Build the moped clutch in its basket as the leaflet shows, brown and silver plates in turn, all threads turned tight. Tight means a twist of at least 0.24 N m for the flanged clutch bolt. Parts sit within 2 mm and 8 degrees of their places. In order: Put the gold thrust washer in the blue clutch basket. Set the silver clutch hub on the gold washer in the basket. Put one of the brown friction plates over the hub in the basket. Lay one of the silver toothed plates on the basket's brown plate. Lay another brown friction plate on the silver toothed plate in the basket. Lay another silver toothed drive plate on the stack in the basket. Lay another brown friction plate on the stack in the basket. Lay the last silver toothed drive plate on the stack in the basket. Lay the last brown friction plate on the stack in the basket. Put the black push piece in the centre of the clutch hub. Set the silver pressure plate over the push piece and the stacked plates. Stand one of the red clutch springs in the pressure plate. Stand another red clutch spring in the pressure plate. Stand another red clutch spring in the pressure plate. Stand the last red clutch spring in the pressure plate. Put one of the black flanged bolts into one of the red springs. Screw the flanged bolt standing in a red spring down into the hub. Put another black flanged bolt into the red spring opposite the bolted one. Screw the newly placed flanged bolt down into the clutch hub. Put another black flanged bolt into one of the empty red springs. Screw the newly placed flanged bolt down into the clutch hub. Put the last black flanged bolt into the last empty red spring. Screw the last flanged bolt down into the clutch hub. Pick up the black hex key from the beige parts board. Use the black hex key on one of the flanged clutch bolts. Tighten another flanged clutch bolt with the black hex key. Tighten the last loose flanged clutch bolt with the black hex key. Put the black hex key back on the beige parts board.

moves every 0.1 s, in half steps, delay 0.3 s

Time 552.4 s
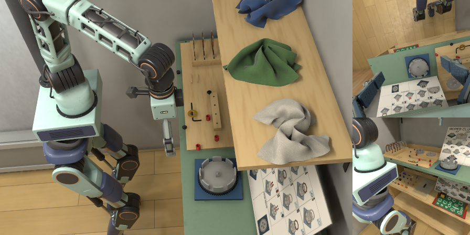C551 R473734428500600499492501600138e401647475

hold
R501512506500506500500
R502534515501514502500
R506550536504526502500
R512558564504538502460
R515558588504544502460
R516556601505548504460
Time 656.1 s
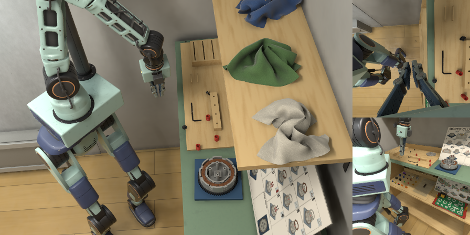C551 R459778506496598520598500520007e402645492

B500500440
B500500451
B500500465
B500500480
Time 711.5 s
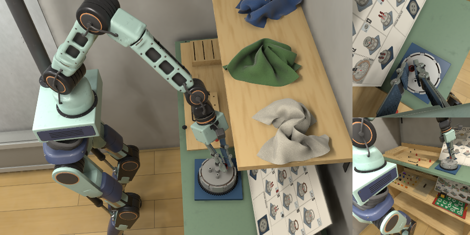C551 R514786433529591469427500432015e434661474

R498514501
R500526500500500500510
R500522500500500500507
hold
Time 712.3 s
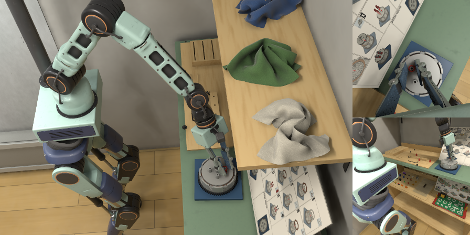C551 R513790433529591469427500432023e437662475

R498456508500502500500
R493452526502506499500
R488464552503508498505
R482480587503510498500
R475494615502512499500
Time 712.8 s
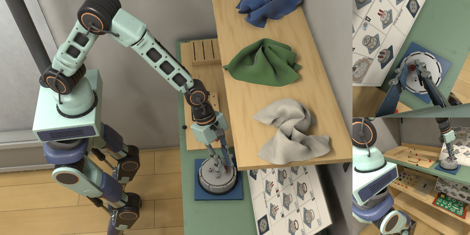C551 R513784434529591469426500432023e432659476

R472510629500514500500
R474524627499514503500
R479536610498514504500
R485546585497512502500
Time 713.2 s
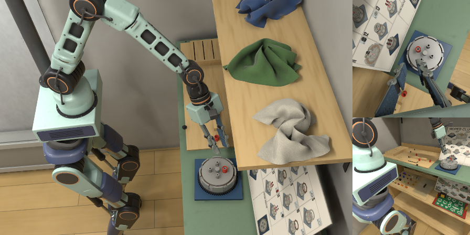C551 R509780455528591469421503438028e429654489

R494548551498508501500
R501540521
R502524503501502502500
hold
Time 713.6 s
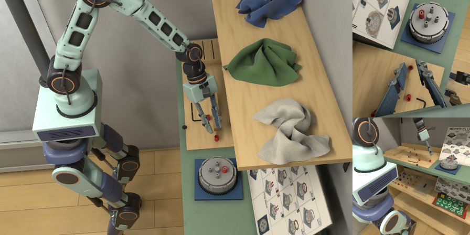C551 R506788477524590464416501446028e435658501

hold
hold
R509520492
R515538483
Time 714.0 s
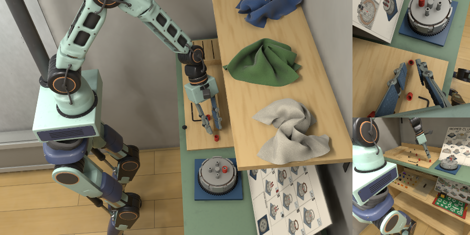C551 R506793478522591464415500447028e437660502

R517542482
R510534486
R505518492
R501506497
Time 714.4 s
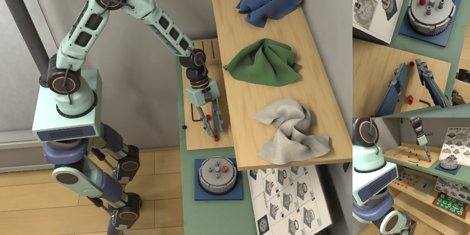C551 R508798476522591464415500447028e442664502

hold
hold
hold
hold
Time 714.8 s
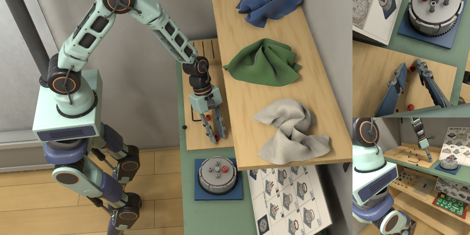C551 R509801474522591464415500447028e444665503

R500500500500500500481
hold
hold
hold
hold
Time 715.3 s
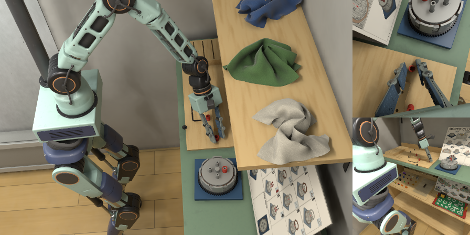C551 R509801474522591464415500447019e444665503

hold
hold
hold
R501472494502502499500
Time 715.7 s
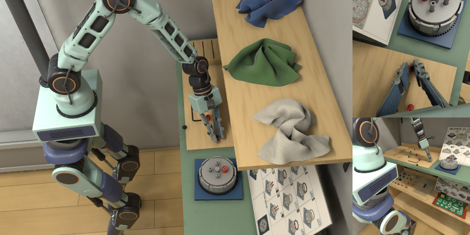C551 R509801474522591464415500447015e444665503

R499444484505506497500
R492426453516514495500
R487422423524520492500
R486426398525522494500
R487436385517524497500
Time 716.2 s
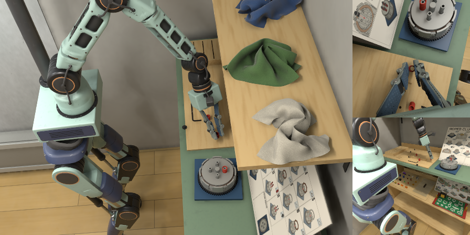C551 R509791470523592467412505452015e437659496

R491454380504522502500
R499472382490518506500
R507496399480516510500
R513518423477512512500
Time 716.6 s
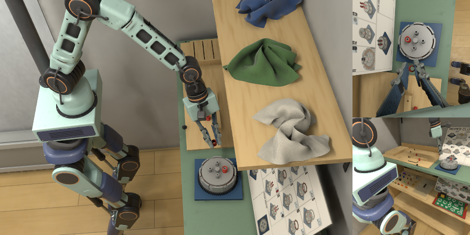C551 R505777446521594475406512468015e426654480

R513534454481508507500
R510538475488504503500
R505524490494502501500
hold
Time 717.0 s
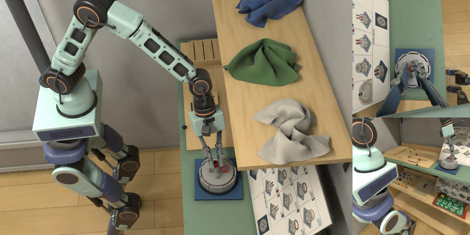C551 R507780429511592462403501476015e435660478

hold
R498502501
R500502500
R502502499499500498500
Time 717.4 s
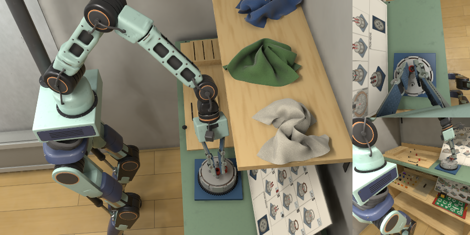C551 R507783428510591459403500477015e438662479

R502502499
R500506500
R500512500
R500512500498500501500
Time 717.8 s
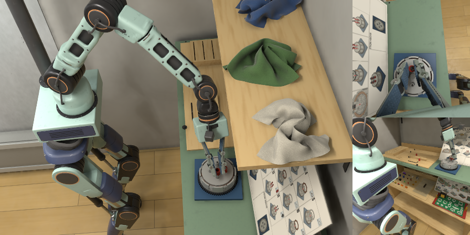C551 R507783427510591459403501477015e438662479

R499510498
hold
R500508500
hold
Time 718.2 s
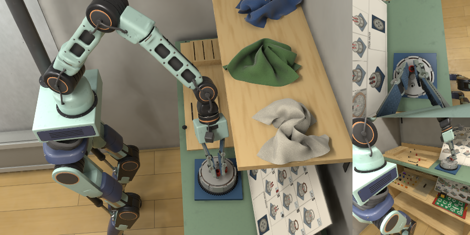C551 R507785427510590458403500477015e439663479

hold
R499506498
R499504498
R497502499502502499500
hold
R498504497
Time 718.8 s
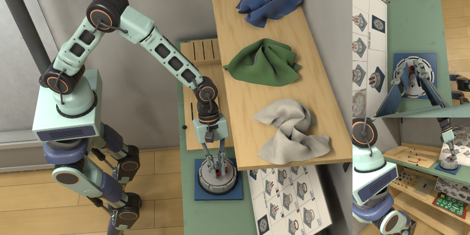C551 R507785427510590458403500477015e439663479

R503502498
hold
hold
R499500503
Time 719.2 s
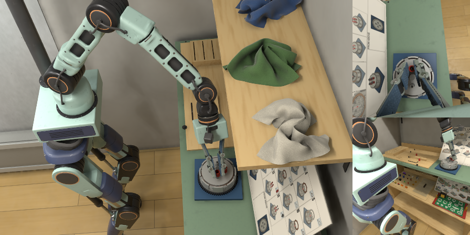C551 R507785427510590459402501478015e439663479

hold
R499500503
R498500501
hold
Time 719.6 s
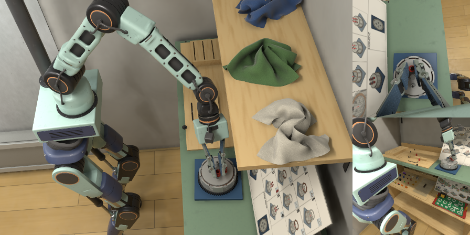C551 R507785427510590458402501478015e439663479

R497500499
hold
R499500498
R502502499
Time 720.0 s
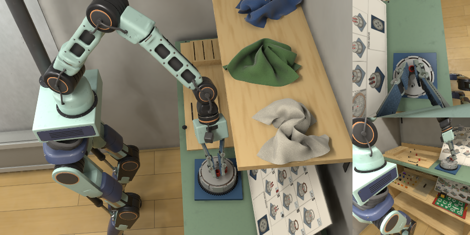C551 R507785427510590458402501478015e439663479

R502506499
hold
hold
hold
R501514502
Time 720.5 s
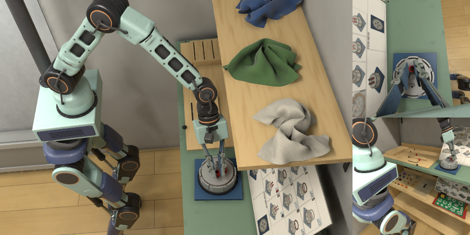C551 R507786427510590459402501478015e440663479

R501526502500500500510
R500520500500500500508
hold
hold
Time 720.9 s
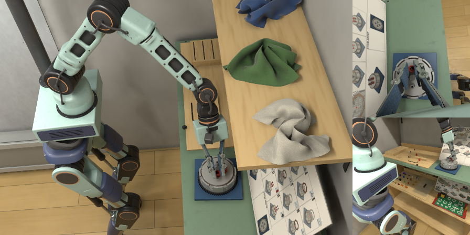C551 R507788427510590459402501478015e441664479

hold
hold
R501480502500496500500
R500462504502492499500
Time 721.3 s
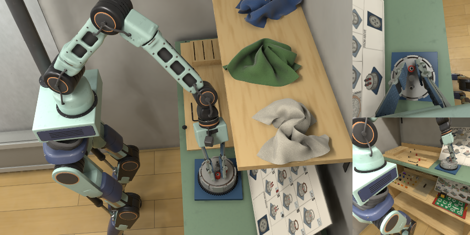C551 R507790427510590459402501478023e442665479

R501460521507482496500
R503472543510470494505
R506482574511454488500
R509492601510444482500
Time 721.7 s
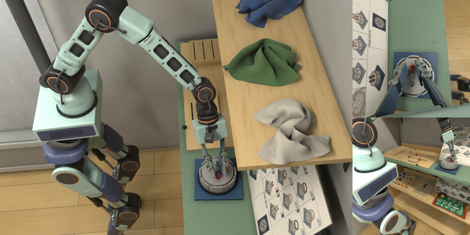C551 R508784429514591461404503471023e436661478

R510498614505442482500
R512504620502442485500
R510508621499444484500
R509508620498446485500
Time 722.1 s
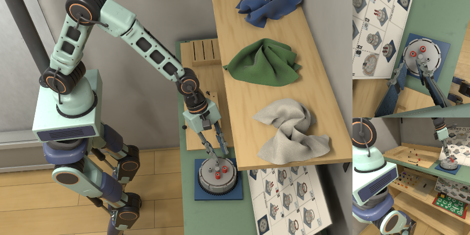C551 R510781449537590476423515438028e426654480

R507508616495450489500
R505512610494452490500
R502514612491452489500e510506569
R502514617489450490500e509508563
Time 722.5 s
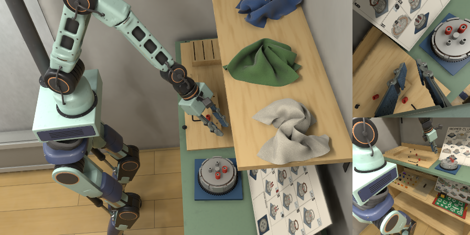C551 R513782474552585492456519412028e425652491

R502514617487448491500e512512564
R503520618486448492500e516516563
R507526609485452491500e521524560
R508532592486456490500e526530557
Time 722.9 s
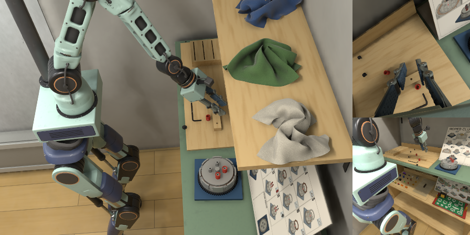C551 R514785500559581506493513401028e428654506

R512534564490466492500
R515530535494478494500
R511518514498490497500
hold
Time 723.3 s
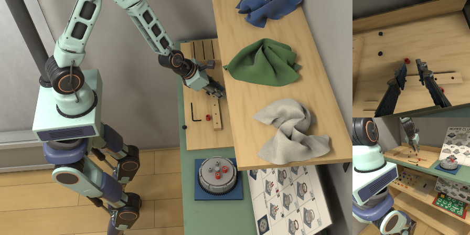C551 R517792520560578517525501403028e433660518

hold
hold
R515516502
R529530505
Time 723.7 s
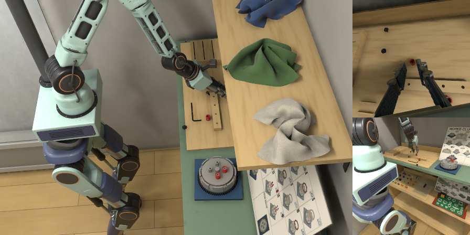C551 R518794521560578518529500404028e436662520

R533534508
R526528507
R514516503
hold
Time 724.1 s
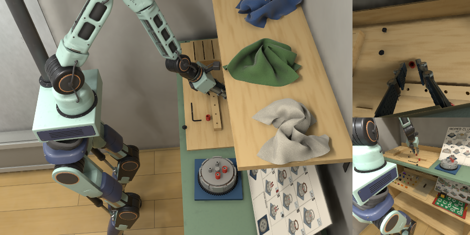C551 R523799522560578519529500404028e441667521

R500498500
hold
hold
hold
